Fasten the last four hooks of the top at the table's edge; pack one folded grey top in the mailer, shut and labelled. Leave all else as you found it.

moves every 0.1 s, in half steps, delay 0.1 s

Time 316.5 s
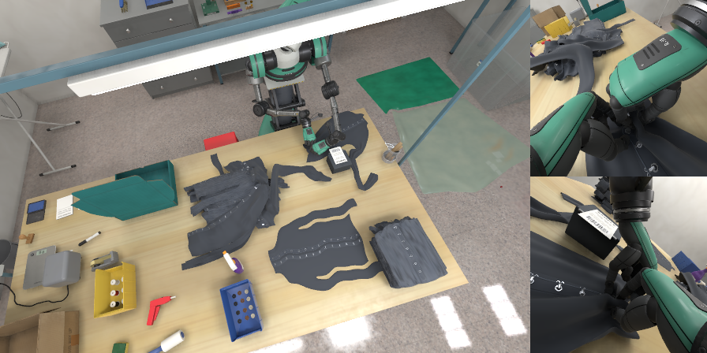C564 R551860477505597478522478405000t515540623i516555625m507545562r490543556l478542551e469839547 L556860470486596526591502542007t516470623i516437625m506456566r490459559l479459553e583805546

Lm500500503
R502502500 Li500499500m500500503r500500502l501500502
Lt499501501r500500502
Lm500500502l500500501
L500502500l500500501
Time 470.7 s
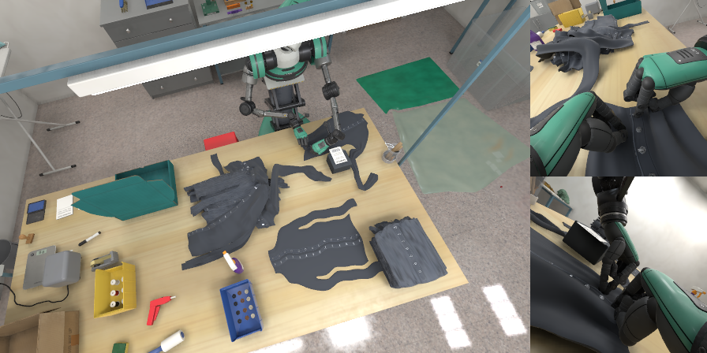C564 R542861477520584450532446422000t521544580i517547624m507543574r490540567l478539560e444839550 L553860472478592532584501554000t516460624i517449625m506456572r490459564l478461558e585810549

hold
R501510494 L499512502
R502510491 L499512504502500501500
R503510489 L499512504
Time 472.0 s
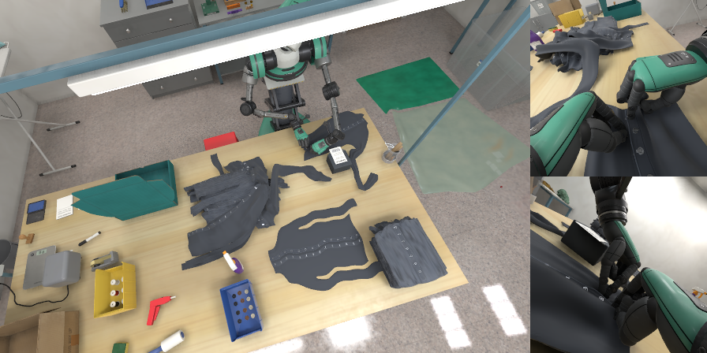C564 R542861475520584450532446422000t521544580i517546624m507543574r490540566l478539560e445839549 L553860473477592533584502554000t515460624i517448626m506456572r490459564l478461558e586811550

R499490515505500503500i499503501 L500512502
R507486513505502503500 L500512500
R516486517507504502500e516498490
R521492520507504502500i500499500 L500512500
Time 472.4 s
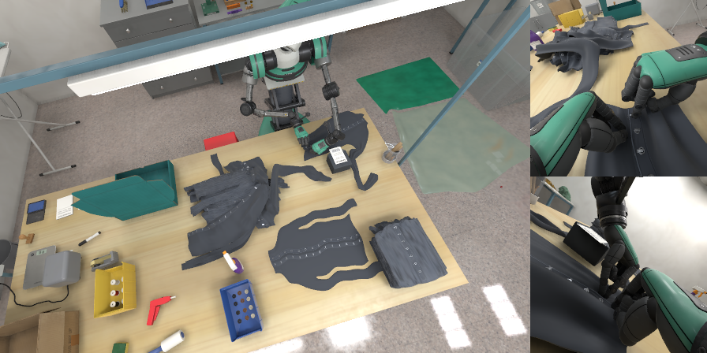C564 R543859478519586452532449421000t521544580i517549625m507543574r490540567l478539560e445839549 L553860473477592533584502554000t516460624i517449626m506456572r490459564l478461558e585811549

R524498521507504502500 L502512500500500498500
R521502520
R515510511502502501500 L502512500
R507516502
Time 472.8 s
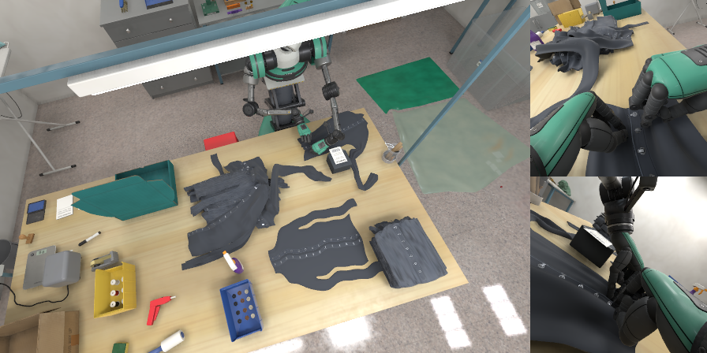C564 R547859482517588455531452418000t521544580i517548625m507543574r490540566l478539560e450840549 L553860472478592532584501554000t517460624i517449626m506456572r490459564l478461558e585810549

R504520499 L501512498
R502518500
hold
R500510498502500500500
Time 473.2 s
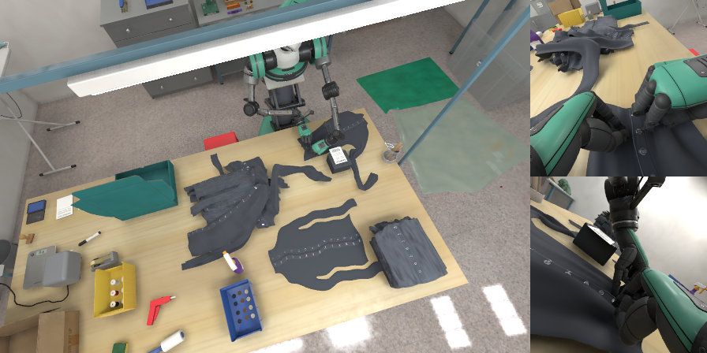C564 R548861483516588455531452418000t521544580i517548625m507543574r490540567l478539560e451840550 L553860472478592533584501554000t518461624i517449625m506456572r490459564l478461558e585809549

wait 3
R500508500
R499508504i500499500
R499508506
R498508507
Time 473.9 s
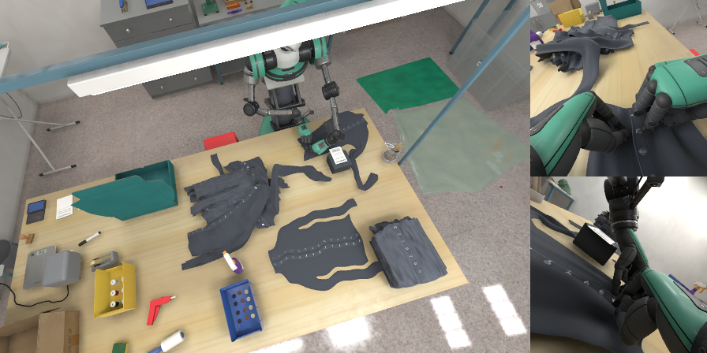C564 R548861483517588455531452418000t521544580i517549625m507543574r490540566l478539560e451840550 L553860472478592533584501554000t518461624i517449625m506456572r490459564l478461558e585809549

R498508507i501496499
R498508507
R499508504i501495498
hold
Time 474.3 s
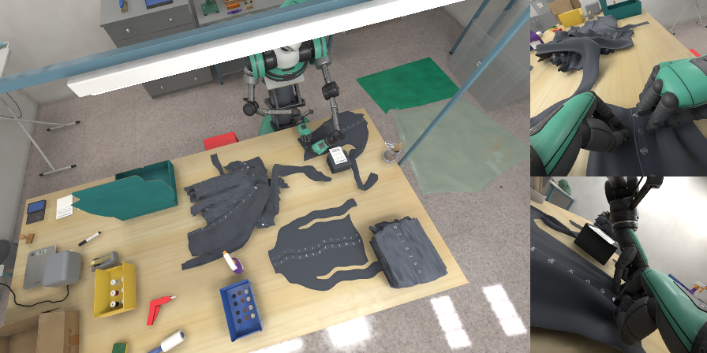C564 R547861484517588455531452418000t521544580i517551625m507543574r490540566l478539560e450841551 L553860472478592533584501554000t518461624i517449625m506456572r490459564l478461558e585809549

Ri501494498
Ri501493498
Ri501492497
R498508500
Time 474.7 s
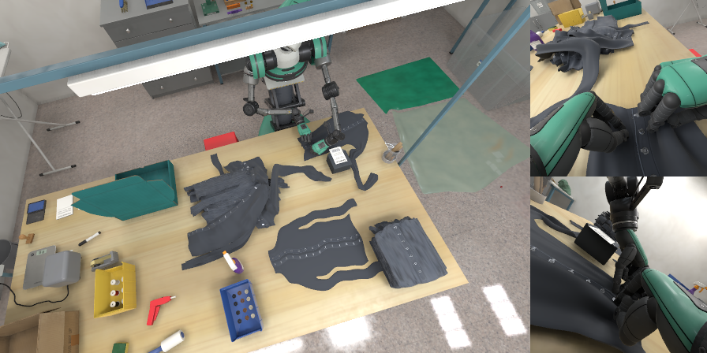C564 R547861485517588455530452418000t521544580i517551625m507543574r490540567l478539560e450841551 L553860472478592533584501554000t518461624i517449625m506456572r490459564l478461558e585809549

R499508504i501492497
R498508507
R498508507
R497510505i501492497
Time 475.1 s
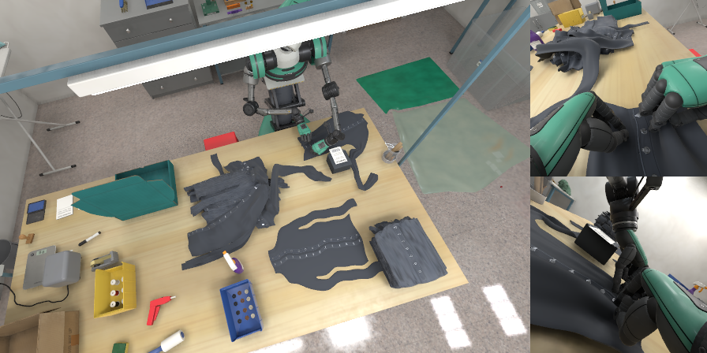C564 R547861485517588455530452418000t521544580i517549625m507543574r490540566l478539560e450841551 L553860472478592533584501554000t518461624i517449625m506456572r490459564l478461558e585809549

hold
R499508502
Ri502491496
Ri502490496
hold
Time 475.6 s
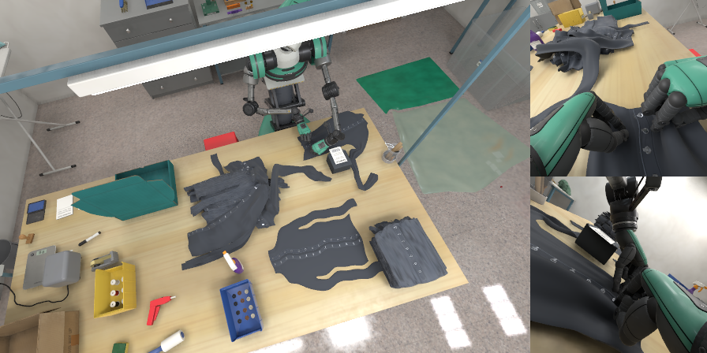C564 R547861486517588455530452418000t521544580i517549625m507543574r490540566l478539560e449841552 L553860472478592533584501554000t518461624i517449625m506456572r490459564l478461558e585809549

hold
hold
R499508502i501491496
R499508506
R498508509i502491496
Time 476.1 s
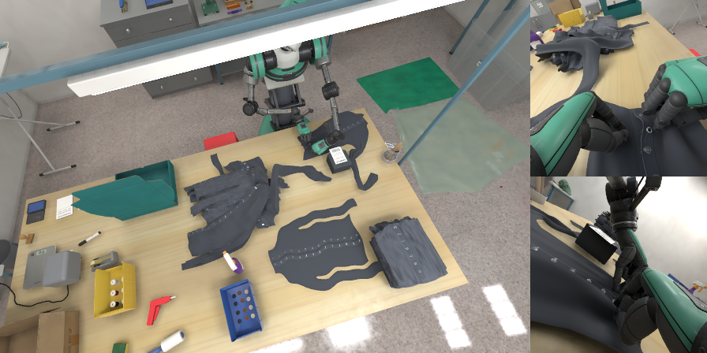C564 R547861486517588455530452418000t521544580i518546624m507543574r490540567l478539560e449841552 L553860472478592533584501554000t518461624i517449625m506456572r490459564l478461558e585809549

R498508509i502490496
Ri502490495
Ri500491495
Ri499492496
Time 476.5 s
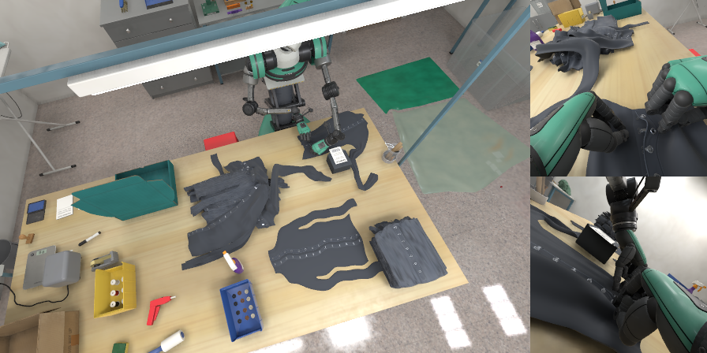C564 R546861488517588455530452418000t521544580i520544623m507543574r490540567l478539560e449842552 L553860472478592533584501554000t518461624i517449625m506456572r490459564l478461558e585809549

Ri501491496
Ri502490496
Ri502492496
hold
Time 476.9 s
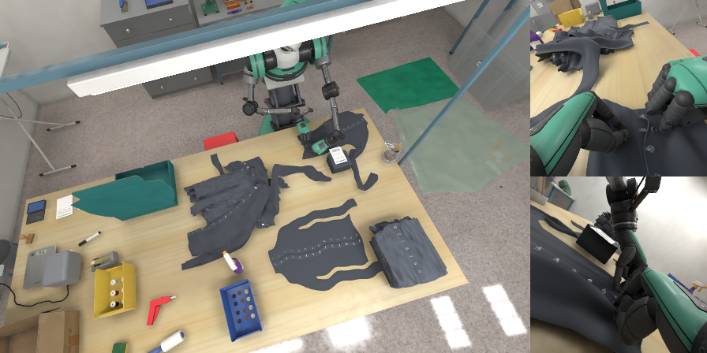C564 R547861488517588455530452418000t521544580i518543623m507543574r490540567l478539560e449842552 L553860472478592533584501554000t518461624i517449625m506456572r490459564l478461558e585809549

Ri502491495
Ri502492496
R500500498
R499486496502500501500i500496498
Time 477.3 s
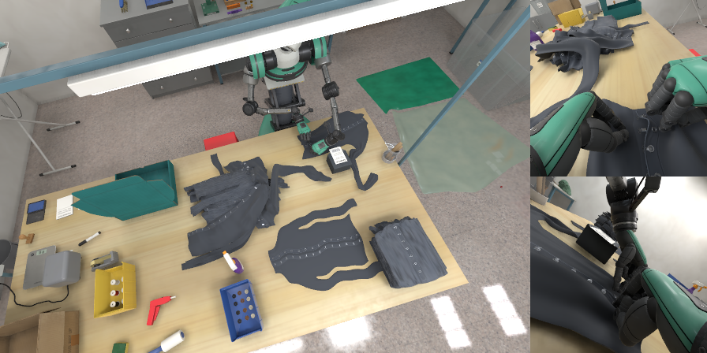C564 R547861488517588455530452418000t521544580i518542622m507543574r490540567l478539560e449842552 L553860472478592533584501554000t518461624i517449625m506456572r490459564l478461558e585809549

R498476500504500501500i500498499
R497468505504500501500e501492487
R496476519505500503500i499506503
R493486529505500503500i499507503
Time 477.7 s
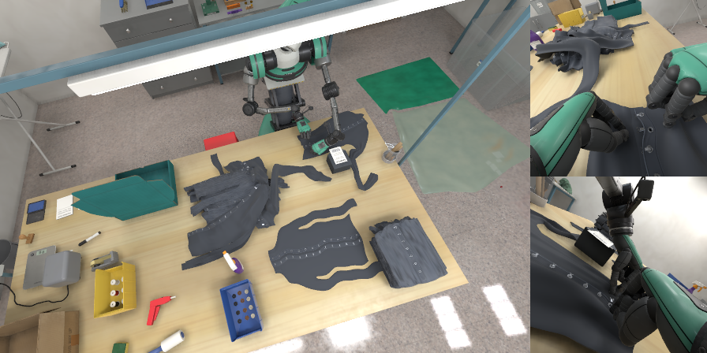C564 R546856489516589457531454417000t521544580i519540621m507543574r490540567l478539560e449841551 L553860472478592533584501554000t518461624i517449625m506456572r490459564l478461558e585809549

R492494535505500503500
R490494535505500503500i499503501
R492500535504500501500
R493508531504500501500
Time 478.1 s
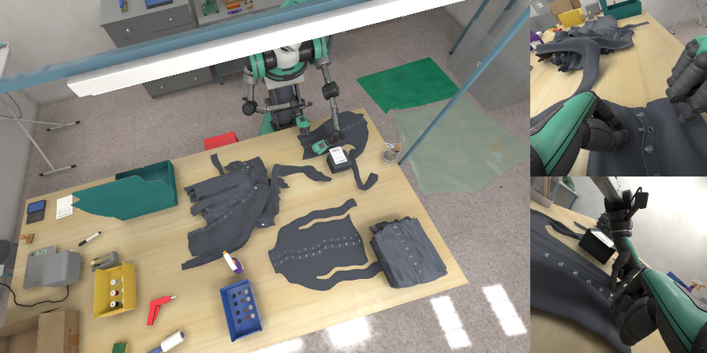C564 R544855496514590460532457415000t521544580i517547624m507543574r490540566l478539560e448841552 L553860472478592533584501554000t518461624i517449625m506456572r490459564l478461558e585809549

R496520524
R497528515
R500532508e491502506
R499528502
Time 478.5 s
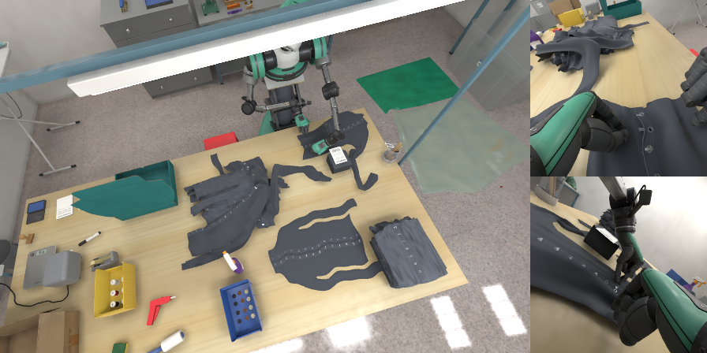C564 R543859500514591461532459415000t521544580i517547624m507543574r490540567l478539560e447843556 L553860472478592533584501554000t518461624i517449625m506456572r490459564l478461558e585809549

R499518502
R498514507502500501500
R497510513504500501500
R496508515
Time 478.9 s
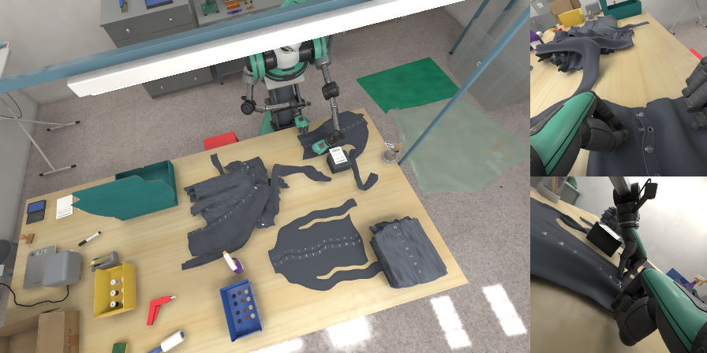C564 R543861502514591461532459415000t521544580i517550625m507543574r490540567l478539560e445843556 L553860472478592533584501554000t518461624i517449625m506456572r490459564l478461558e585809549

R496508517505500503500
R494506518505500503500i501495498
R497506515i501494498
R498508507i501493498
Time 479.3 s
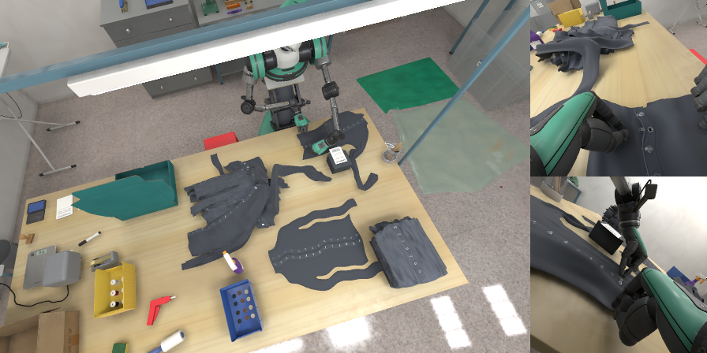C564 R542861505514592463532461414000t521544580i517552626m507543574r490540567l478539560e445843558 L553860472478592533584501554000t518461624i517449625m506456572r490459564l478461558e585809549

R500508502502500501500i501493498
hold
Ri501493497
Ri501493498
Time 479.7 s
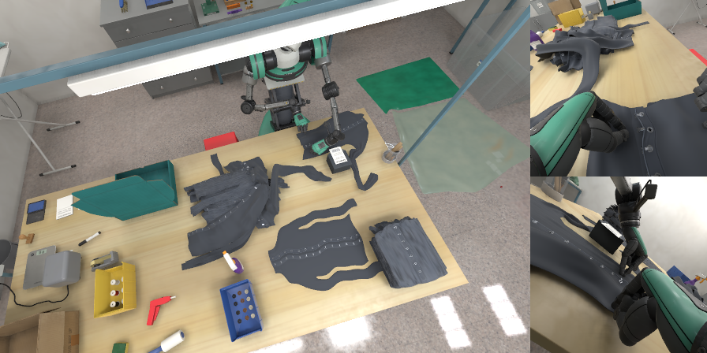C564 R542861506513592464532461414000t521544580i517550625m507543574r490540566l478539560e445843558 L553860472478592533584501554000t518461624i517449625m506456572r490459564l478461558e585809549

R500498500
R500484498i501494498
R503474487509504502500
R509470471519508502500i500499500
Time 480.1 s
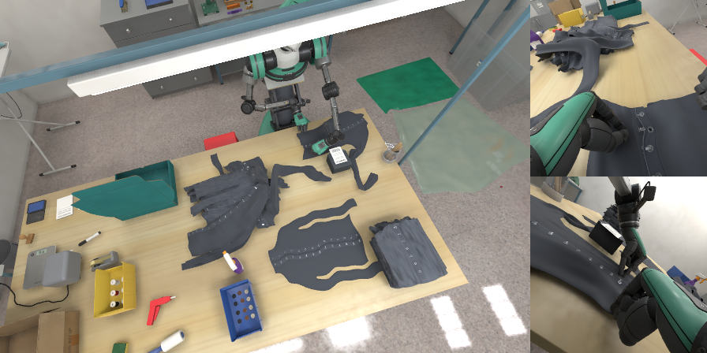C564 R542860506513593464532462413000t521544580i518544623m507543574r490540566l478539560e445843558 L553860472478592533584501554000t518461624i517449625m506456572r490459564l478461558e585809549

R515476461526512504500i500503501
R517480459530514505500e561490464
R513486468524512504500
R506492482
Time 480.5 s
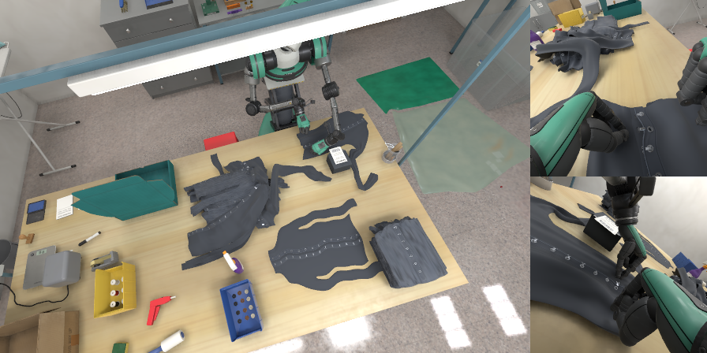C564 R545855499508598481525479405000t521544580i518545624m507543574r490540566l478539560e455843553 L553860472478592533584501554000t518461624i517449625m506456572r490459564l478461558e585809549

R501500494504502501500
hold
hold
Ri499502501
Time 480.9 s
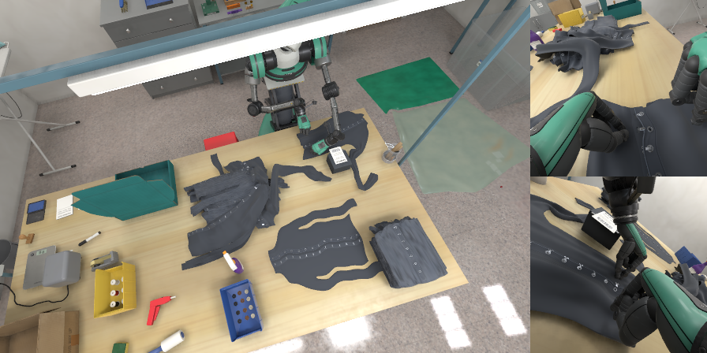C564 R545854498508598484524482404000t521544580i518545624m507543574r490540566l478539560e458842551 L553860472478592533584501554000t518461624i517449625m506456572r490459564l478461558e585809549

Rt499501508i498510503
Rt498492529i497529505
Rt496468542i498546502
Rt495450534i499546498l501500500
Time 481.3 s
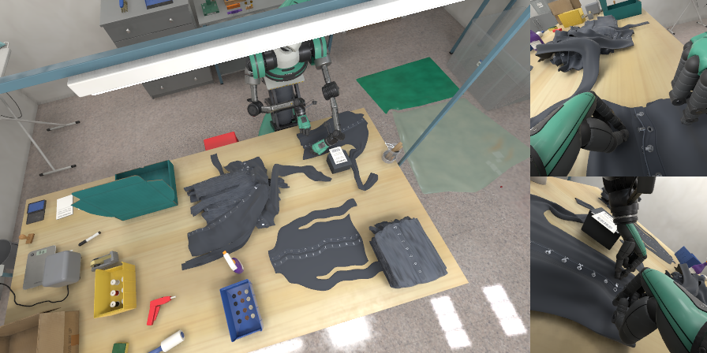C564 R545854498508598484524482404000t520544591i516557627m507543574r490540566l478539560e458842551 L553860472478592533584501554000t518461624i517449625m506456572r490459564l478461558e585810549

Rt496453514i500534495
Rt498473500
Rt499488498
hold
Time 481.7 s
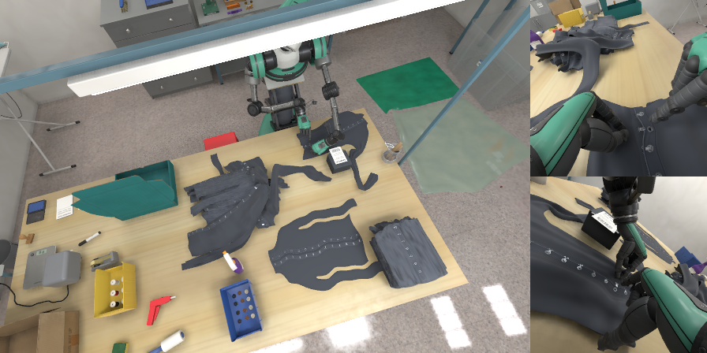C564 R545855498508598484524482404067t515491624i515604624m507543574r490540566l478539560e458842551 L553860472478592533584501554000t518461624i517449625m506456572r490459564l478461558e585809549

Rt500499500i500499500
R501500498t500511502i500494502
R503500495502500501500t500517501i500489501
Ri500485501
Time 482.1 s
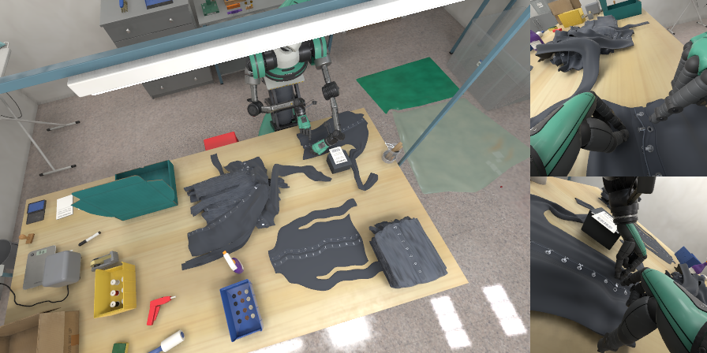C564 R545854498508598484524482404063t515494624i515602625m507543574r490540566l478539560e458842551 L553860472478592533584501554000t518461624i517449625m506456572r490459564l478461558e585809549

Rt500510500
R500502498502500500500t500510500i500490500
Rt500514500i500488500
Rt500513500i500488500
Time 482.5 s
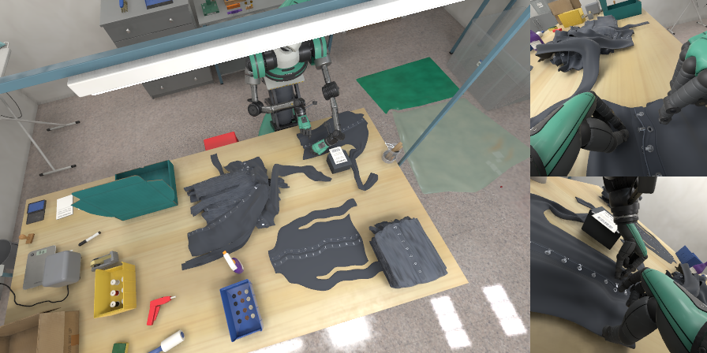C564 R545854498507599485524484404039t515510624i515586626m507543574r490540566l478539560e459841550 L553860472478592533584501554000t518461624i517449625m506456572r490459564l478461558e585809549

Rt500510500i500489500
Rt500508500i500488500
R501500498t500499500i500497500
R504502491502500501500t501512497i501485497m500500498r500500498l501501498
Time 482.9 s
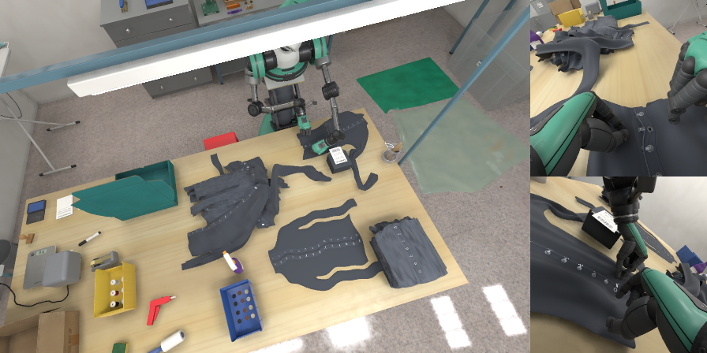C564 R545855498507599485524484404019t515523624i515571626m507543574r490540566l478539560e459842550 L553860472478592533584501554000t518461624i517449625m506456572r490459564l478461558e585809549

R505506480507498502500t500502500i500497500m500501500r500500499l501500500
R506508474509498502500t500503500
R507508471511500502500t501506499i501493499m499500500l499500500
R508508473511500502500t500500501i500501500m499500501r500500501l500501500e514488482
